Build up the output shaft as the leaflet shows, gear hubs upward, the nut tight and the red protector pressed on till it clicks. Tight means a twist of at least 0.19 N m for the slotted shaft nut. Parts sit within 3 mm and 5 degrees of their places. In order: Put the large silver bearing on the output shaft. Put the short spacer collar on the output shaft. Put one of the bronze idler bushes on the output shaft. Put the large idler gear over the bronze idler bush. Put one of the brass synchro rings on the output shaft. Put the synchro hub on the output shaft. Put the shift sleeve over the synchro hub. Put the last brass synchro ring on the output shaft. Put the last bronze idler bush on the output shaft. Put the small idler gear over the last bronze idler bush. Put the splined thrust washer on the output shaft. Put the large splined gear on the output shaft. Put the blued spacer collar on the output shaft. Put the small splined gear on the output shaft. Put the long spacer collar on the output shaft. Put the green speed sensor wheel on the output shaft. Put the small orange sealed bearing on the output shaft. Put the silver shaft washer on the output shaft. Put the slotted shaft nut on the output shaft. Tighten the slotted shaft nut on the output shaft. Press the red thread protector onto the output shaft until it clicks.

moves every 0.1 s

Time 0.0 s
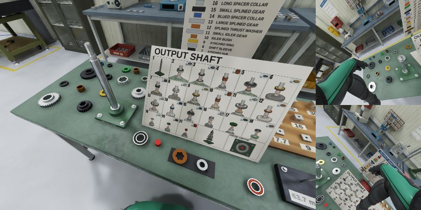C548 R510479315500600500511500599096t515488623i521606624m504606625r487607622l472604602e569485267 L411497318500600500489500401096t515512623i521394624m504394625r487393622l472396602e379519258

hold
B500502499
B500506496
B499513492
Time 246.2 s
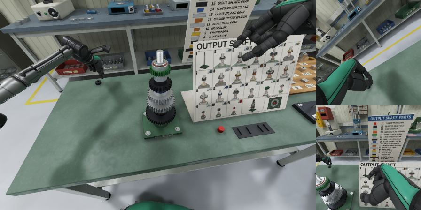C548 R550534321439579507511500599032t516515625i515579626m506544574r490540566l479539560e625530231 L424593387500600501521501402000t515459625i517446626m506457574r490460566l479461560e399550282

L530464472499507500500t501491497i501510497m500500499r500500499l500500499e485488490
L533468469499508500500t502484494i503516494m500500497r500500497l501500497
L535468469499508500500t502480492i503519491
L534468468499508500500i502519491m500500497r500500497l501499497
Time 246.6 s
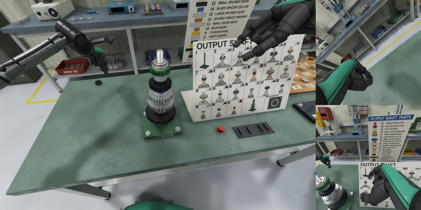C548 R550534321439579507511500599032t516515625i515579626m506544574r490540566l479539560e625530231 L437579374500600500511501401000t515457624i520449626m507457572r490460564l479461557e393545278

L534467468499508500500m500500497r500500497l501500497
L534467468499508500500m500500497r500500497l500500498
L534468468499509500500i501518492m500500497r500500497l500500498
L534468469499509499500m500500497r500500497l500500498
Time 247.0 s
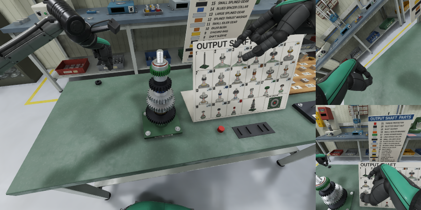C548 R550534321439579507511500599032t516515625i515579626m506544574r490540566l479539560e625530231 L451566361499600501499501400000t514457624i517448626m507456568r490460560l479461554e392542278

L534468469499508499500m500500497l500499498e504489505
L535468468499508500500m500500497r500499498l500499498e506488507
L535467468500509500500m500500497
L535468468499509500500m500499498r499499498l500499499
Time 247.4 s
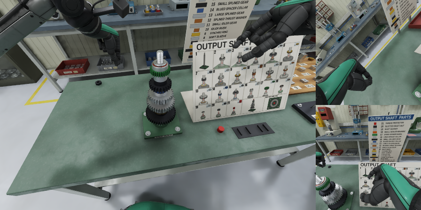C548 R550534321439579507511500599032t516515625i515579626m506544574r490540566l479539560e625530231 L464554349500600501487501401000t513457624i517448626m507456564r491459557l479460552e394539280

L534468469499508499500r499499499l500499499
L534468469499508500500m500499499
L534468469500508500500r500498499l500499500
L534467469500508500500l500499500
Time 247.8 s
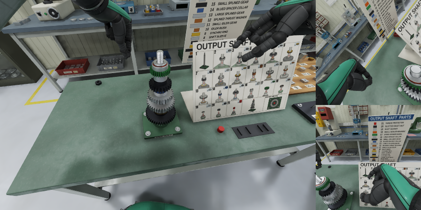C548 R550534321439579507511500599032t516515625i515579626m506544574r490540566l479539560e625530231 L478541336500600501477501403000t513457624i517448626m507455563r490457556l478458551e400534286

L533468469499508500500e521481514
L531469471499508500500
L528472474499507499500e519477509
L522479480500506499500e512478504
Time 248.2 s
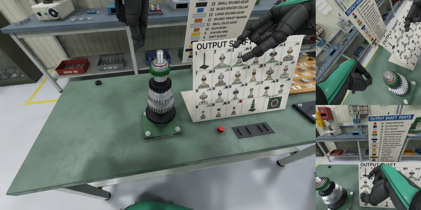C548 R550534321439579507511500599032t516515625i515579626m506544574r490540566l479539560e625530231 L490529324500600500467500406000t513457624i517448626m507455563r490457556l478458551e408526290

L514487487e507483501
L506494493500502500500
hold
L500500500
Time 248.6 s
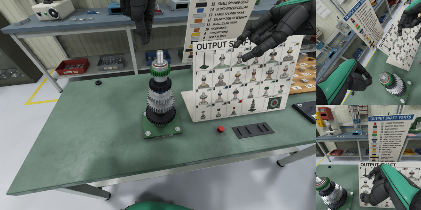C548 R550534321439579507511500599032t516515625i515579626m506544574r490540566l479539560e625530231 L493526322500600500464500407000t513457624i517448626m507455563r490457556l478458551e410522291

hold
hold
L499500500
L493504504500498500500t503485495i503515494l500500499
L486509510500497500500t503484494i503517493
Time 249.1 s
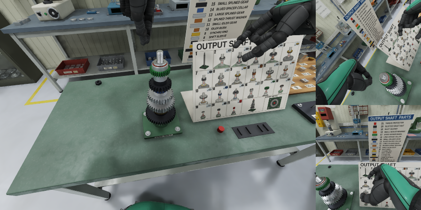C548 R550534321439579507511500599032t516515625i515579626m506544574r490540566l479539560e625530231 L492527323500600500465500406000t513457624i518448626m507455563r490457556l478458551e409522291

L476517517500495500500t503489496i501512495m500500502r500501502l500501501
L469523523500493500500t501498499i498505498m500501506r500502506l501502505
L463527527500492500500t501508500i498494499m500503509l501502506
L461528528500491500500t501503500i499498500m500501508r500502507l501502507
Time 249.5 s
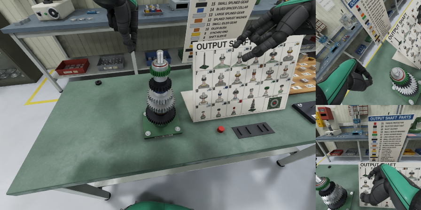C548 R550534321439579507511500599032t516515625i515579626m506544574r490540566l479539560e625530231 L481536331500600500473500404000t514459624i517447625m507457569r490459561l478460555e401528286

L461528528500491500500t501507500i499493500m500500506r500501505
L461528528500491500500t501503500i500496500m500500502r500501503
L461528529500491500500t500508500i499493500m500499501r500500501e481509483
L461528529500491500500t500502500i499497500
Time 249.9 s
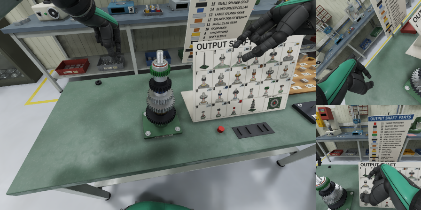C548 R550534321439579507511500599032t516515625i515579626m506544574r490540566l479539560e625530231 L465547343500600499486500401002t515466624i516441625m507457574r490460566l479461559e393533279

L461528529500491500500t500506500i499494500
L461528528501491500500t501502500i500498500
L461528528501491500500t500506500i499494500
L461528528501492501500t500503500i500497500
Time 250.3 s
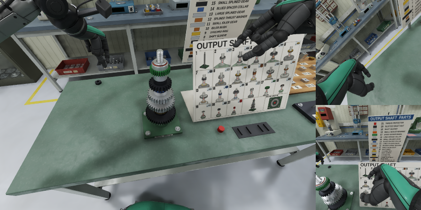C548 R550533321439579507511500599032t516515625i515579626m506544574r490540566l479539560e625530231 L449558355501600499498499400009t515471624i515436625m507456574r490460566l479461559e388537274

L461528529500492501500t500505500i500494500
L461528529500491500500t500502500i500498500
L461528528501491500500t500505500i500495500
L461528528501491500500t500503500i500498500e501504500
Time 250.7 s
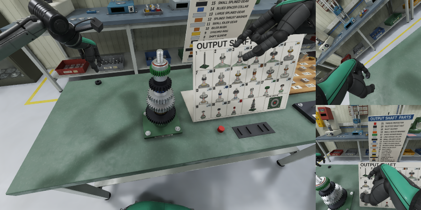C548 R550534321439579507511500599032t516515625i515579626m506544574r490540566l479539560e625530231 L433570367500600499510499401016t515475624i515431625m507456574r490460566l479461559e388540273

L461529528501491500500t500505500i500495500
L462528529501491500500t500503500i500498500
L464529528501492500500t500505500i499496500
L466529526501492500500t500503500
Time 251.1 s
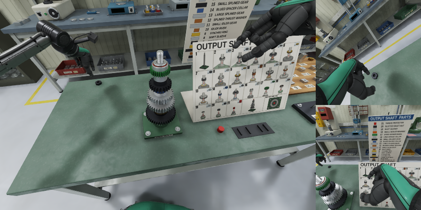C548 R550534321439579507511500599032t516515625i515579626m506544574r490540566l479539560e625530231 L417582379501600499522499402023t515480624i515427625m507456574r490460566l479461559e390543276

L472531521501493500500t500503500i500497500
L479532516501495500500i500498500
L488528510501497500500
L496521505
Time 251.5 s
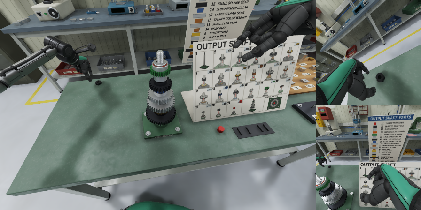C548 R550534321439579507511500599032t516515625i515579626m506544574r490540566l479539560e625530231 L408595385501600499529499404027t515483624i515424625m507456574r490460566l479461559e394547279

L500511501
hold
hold
hold
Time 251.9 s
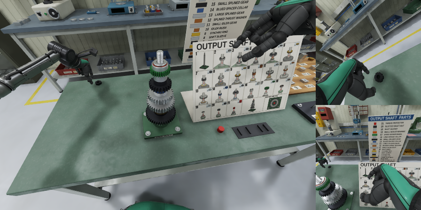C548 R550534321439579507511500599032t516515625i515579626m506544574r490540566l479539560e625530231 L408598386501600500529500404028t515483624i515424625m507456574r490460566l479461559e394548279

hold
L505504503
L509508505500500501500
L513512506
L511514506
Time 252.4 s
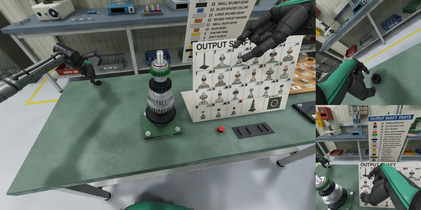C548 R550534321439579507511500599032t516515625i515579626m506544574r490540566l479539560e625530231 L410601387500600500529500404028t515483624i515424625m507456574r490460566l479461559e397549280

L508514504
L503511502e503500503
hold
L500501500
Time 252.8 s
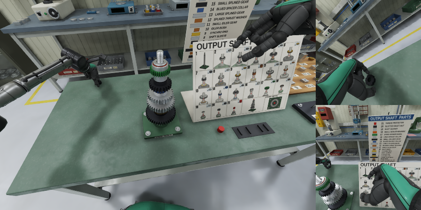C548 R550534321439579507511500599032t516515625i515579626m506544574r490540566l479539560e625530231 L413605389500600500529500404028t515483624i515424625m507456574r490460566l479461559e398550282

hold
Lt500497500i500503500
Lt500495500i500505500
Li500505500
Lt500496500i500505500
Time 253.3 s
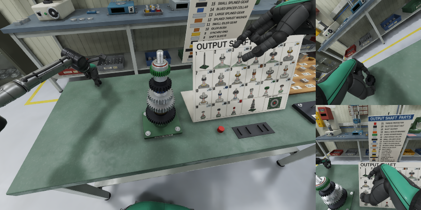C548 R550534321439579507511500599032t516515625i515579626m506544574r490540566l479539560e625530231 L413605389500600500529500404021t515479624i515428625m507456574r490460566l479461559e398550282

Lt500496500i500505500
Li500505500
Lt500501500i500501500
Lt501496499i501506499
Lt501491498i502510497m500500497r500500497l500499498
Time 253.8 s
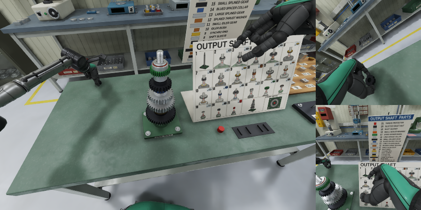C548 R550534321439579507511500599032t516515625i515579626m506544574r490540566l479539560e625530231 L413605389500600500529500404018t515477624i515430626m507456574r490460566l479461559e398550282

Lt501487497i502513496l501500497
Li501512497m500500497r500500497l501499497
Lt500491499i500507499m500500497r500500497l501499498
Lt500498500i500500501m500500497r500500497l500500498
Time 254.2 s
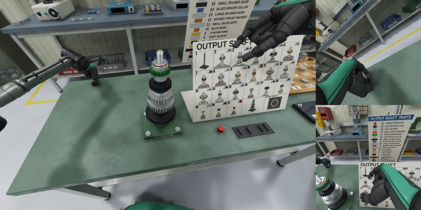C548 R550534321439579507511500599032t516515625i515579626m506544574r490540566l479539560e625530231 L413605389500600500529500404003t516467622i516441623m507456570r490460562l479460556e398550282

Lt500501501i500500501m500500497r500500497l500500498
Lt500504502i499497502m499500505r500500505l500501504
Lt500499501i500501501
Lt500497501i500503501
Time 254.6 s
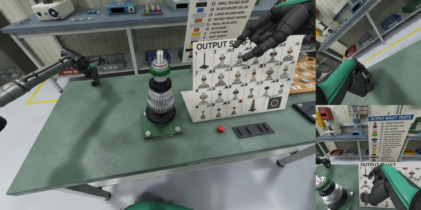C548 R550534321439579507511500599032t516515625i515579626m506544574r490540566l479539560e625530231 L413605389500600500529500404007t515470624i516438625m506456572r490460564l479461558e398550282

Lt500495500i500505500m500500502
Lt499495500i500506500
Lt500495500i501506500
Lt500496500i501506500
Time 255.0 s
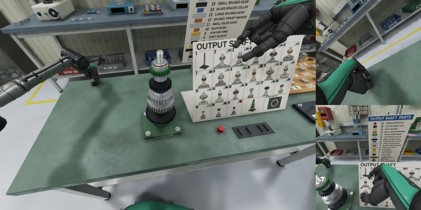C548 R550534321439579507511500599032t516515625i515579626m506544574r490540566l479539560e625530231 L413605389500600500529500404000t515464624i516444626m506456574r490460566l479461559e398550282

Lt500495500i501506499
L500496500t500495500
L500490500
L496484498t500495498i501507498m500500499
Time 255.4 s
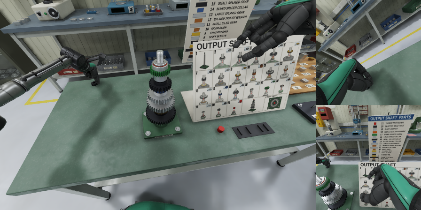C548 R550534321439579507511500599032t516515625i515579626m506544574r490540566l479539560e625530231 L413604389500600500529500404000t515460625i517448626m506456574r490460566l479461559e398549282

L491483496500499500500t501490496i502512496m500500497r500500497l500500498
L488487495t501487495i502515494l501500497
L488492496m500500497r500500497
L491497497m500500497r500500497l501499497
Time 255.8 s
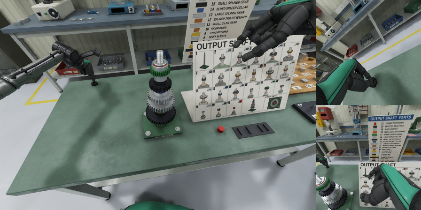C548 R550534321439579507511500599032t516515625i515579626m506544574r490540566l479539560e625530231 L409599387500600500530500405000t514460624i517450625m506456571r490460563l479461557e395548280

Lm500500497r500500497
Lm500500497r500500497l500500498
Lm500500497r500500497l500500498
Lm500500497l500500498
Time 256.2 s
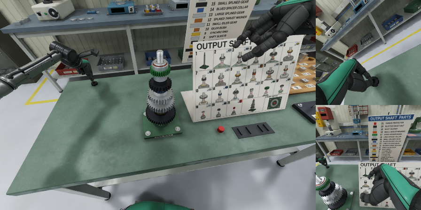C548 R550534321439579507511500599032t516515625i515579626m506544574r490540566l479539560e625530231 L408598387500600500530500405000t514460624i517450625m506456567r491460559l479460554e395548279

Li502509497
Lt501496499i500499500m500502505
Lt500517503i501477504m499498528r500500501
Lt499536503i503456502m499471553r500500503l500500502
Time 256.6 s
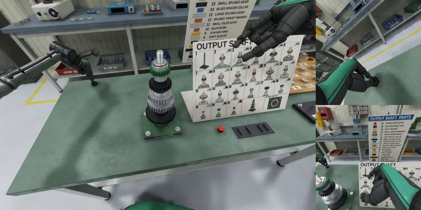C548 R550534321439579507511500599032t516515625i515579626m506544574r490540566l479539560e625530231 L408598387500600500530500405005t514468626i517437628m505458585r491460559l479460553e395548280

Lt501542500i503451498m500444550r500500507l500499504
Lt502532497i505471496m501448527l500500504
Lt501522495i504487497m501470506
Lt500512497i504491497m501484500l500500502
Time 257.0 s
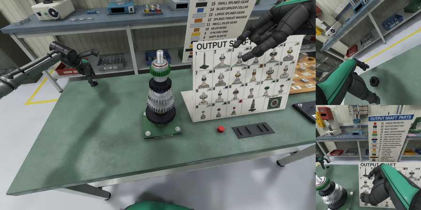C548 R550534321439579507511500599032t516515625i515579626m506544574r490540566l479539560e625530231 L408598387500600500530500405092t516509624i522401626m506402625r491460565l479460557e395548279

Lr499499501l500500502
hold
Lr500500501
L500500500t500495502i500501500m500504500l500501501
L500503500i500502500
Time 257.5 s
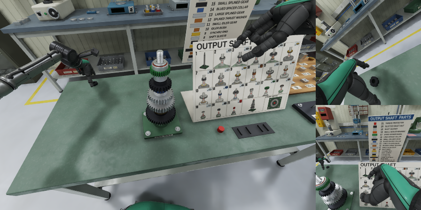C548 R550534321439579507511500599032t516515625i515579626m506544574r490540566l479539560e625530231 L408598387500600500530500405096t515511623i524400626m506395625r490460566l479460559e395548280

L500507500t500493501i500505499m500508500
L499509500t500489500i500505498m500511500
L499508500t500489500m500512500
L500508499t499490500i500507499m500512500
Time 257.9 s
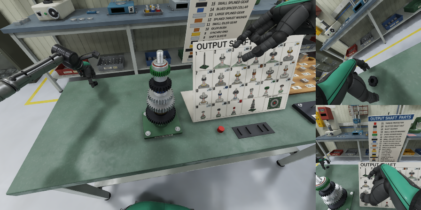C548 R550534321439579507511500599032t516515625i515579626m506544574r490540566l479539560e625530231 L407602387500600500530500405075t515498625i523408625m506408625r490460566l478461560e395549280

L500508499t500489500i500511500m500512500
L500508500t500489500i500513500m500511500
L499506500t500491500i500505500m500505500
L500504500t500498500i500504500m500504500
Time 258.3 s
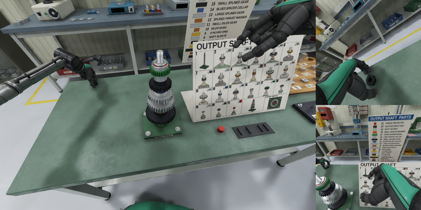C548 R550534321439579507511500599032t516515625i515579626m506544574r490540566l479539560e625530231 L407605387500600500530500405050t515486625i523421625m506421626r490460566l478461560e396550280

Lt500498500
hold
Lt500500499
Lt500496500i500505500m500505500
Lt500495500
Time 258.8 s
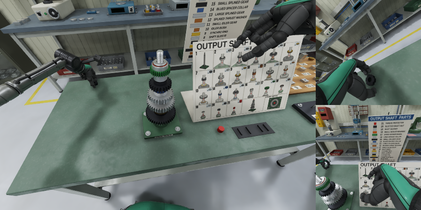C548 R550534321439579507511500599032t516515625i515579626m506544574r490540566l479539560e625530231 L407605387500600500530500405045t515484624i523424625m506424626r490460566l478461560e396550280

Li500505500m500505500
Lt500495500i500505500m500505500
Lt500496500m500505500
Lt500496500i500504500m500506500
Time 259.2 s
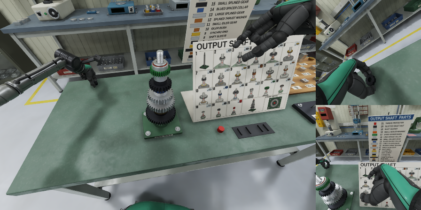C548 R550534321439579507511500599032t516515625i515579626m506544574r490540566l479539560e625530231 L407605387500600500530500405032t515478625i523430625m506431626r490460566l478461560e396550280

Lt500495500i500504500m500505500
Lt500495500i500504500m500501500
Lt500500499i500505500
Lt500494498i500502499m500504498r500500499
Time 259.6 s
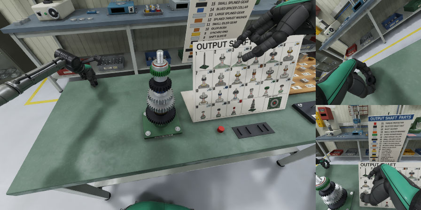C548 R550534321439579507511500599032t516515625i515579626m506544574r490540566l479539560e625530231 L407605387500600500530500405028t515477625i524434626m506433626r490460566l478461560e396550280

Lt501487497i499504498m500508497r500500497l501499498
Lt501483496i499505498
Lt501486497r500500497l501500497
Lr500500497l500500498
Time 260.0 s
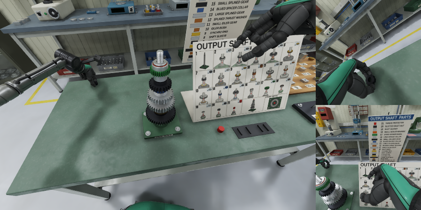C548 R550534321439579507511500599032t516515625i515579626m506544574r490540566l479539560e625530231 L407605387500600500530500405026t516475624i523434625m506434625r490460563l479460557e396550280

Lr500500497l500500498
Lr500500497l500500498
Lt501486497r500500497l501499498
Lm499507498l500499498
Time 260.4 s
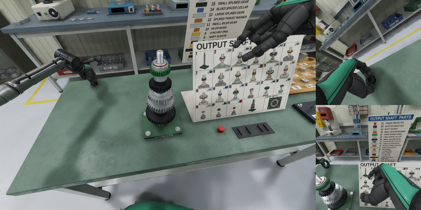C548 R550534321439579507511500599032t516515625i515579626m506544574r490540566l479539560e625530231 L407605387500600500530500405026t516475624i523434625m506434625r491460559l479460554e396550280

Lt501485497i499506499m499508498r500499498l500499498
L500492499m500508497r500499498l500500498
L501483499t501485496i499507498l500499498
L506471495500501499500r499499499
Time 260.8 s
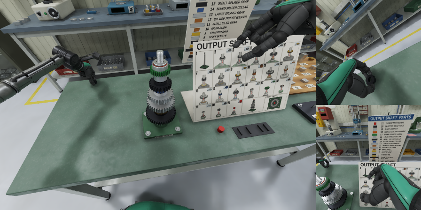C548 R550534321439579507511500599032t516515625i515579626m506544574r490540566l479539560e625530231 L408601386500600500530500405026t516475624i523434625m506434625r491459557l478459552e395549279

L514463489499503500500t501484496i499508498m500509497
L524460482500505500500t501483495r499499499e487485491
L533463475500507500500r500498499
L538467471499508500500
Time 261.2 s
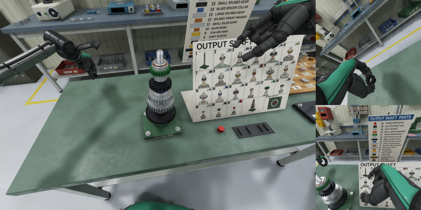C548 R550534321439579507511500599032t516515625i515579626m506544574r490540566l479539560e625530231 L418586378500600500523501403026t516474624i523434625m507434626r490457556l478458551e390544276

L540468470499508500500
L540468470499508500500
L540468470499508499500
L540468470499509499500
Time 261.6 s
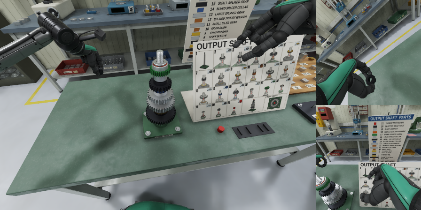C548 R550534321439579507511500599032t516515625i515579626m506544574r490540566l479539560e625530231 L434574366500600500512500401026t516474624i523433625m507434626r490457556l478458551e388541273

L540468470499509500500
L540468470499509500500e502489504
L540467470500508500500
L540467470500508499500
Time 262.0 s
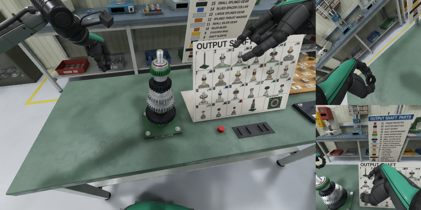C548 R550534321439579507511500599032t516515625i515579626m506544574r490540566l479539560e625530231 L450561354500600501501501400026t516474624i523433625m507434626r490457556l478458551e388537274

L540468470499509499500
L540468470499509500500
L540468470499509500500
L540468470499508500500
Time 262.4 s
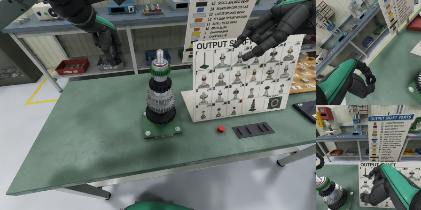C548 R550534321439579507511500599032t516515625i515579626m506544574r490540566l479539560e625530231 L466548342500600500489500401026t516474624i523433625m507434626r490457556l478458551e392534279

L540468470499508500500
L540468470500508500500e521483517
L539468470500508500500e524481517
L538469471499508500500e525480516
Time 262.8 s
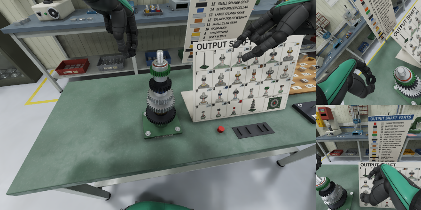C548 R550534321439579507511500599032t516515625i515579626m506544574r490540566l479539560e625530231 L482535330500600500478500402026t516474624i523433625m507434626r490457556l478458551e401528286

L536471473499508499500
L529476479500507499500e520481509
L520483485500505500500e511481503
L511490491e505485500
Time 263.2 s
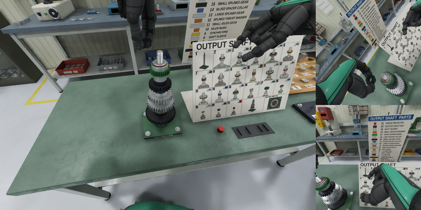C548 R550534321439579507511500599032t516515625i515579626m506544574r490540566l479539560e625530231 L492527322499600500470500405026t516474624i523433625m507434626r490457556l478458551e409520290

hold
hold
hold
hold
hold
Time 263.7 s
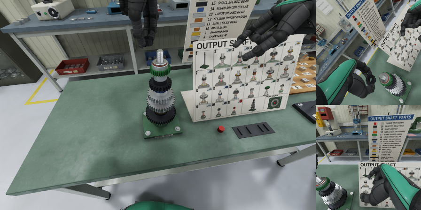C548 R550534321439579507511500599032t516515625i515579626m506544574r490540566l479539560e625530231 L493526321500600500470500405026t516474624i523433625m507434626r490457556l478458551e410518290

hold
L508500497
L516501495501500500500
L520504493502500500500
L518506493
